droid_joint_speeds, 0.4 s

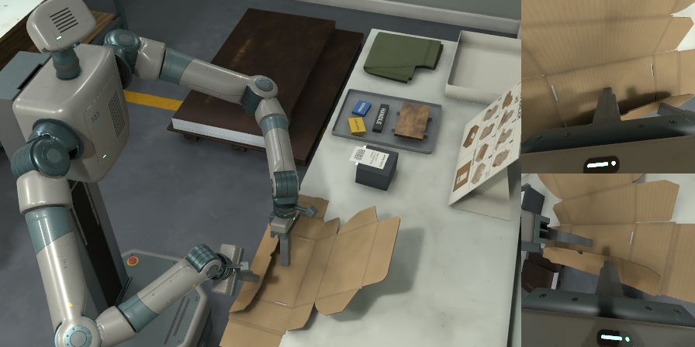R joints 36 49 -54 117 57 -60 61, 565 -162 857, 33 48 -81, -1 -86 -51, 0. L joints 68 15 -90 81 73 -64 61, 632 -54 816, 7 -30 -95, -11 -95 29, 0. Torso joints 766. Base. Camera 897 -1121 2290, -21 68 -71, 97 26 -4

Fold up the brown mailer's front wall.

[-0.25, 0.13, 0.07, 0.57, -0.35, -0.02, 0.40, 1.00, 0.00, 0.01, 0.00, 0.01, 0.00, 0.00, 0.01, 1.00, 0.000, 0.000, 0.000, 0.000]
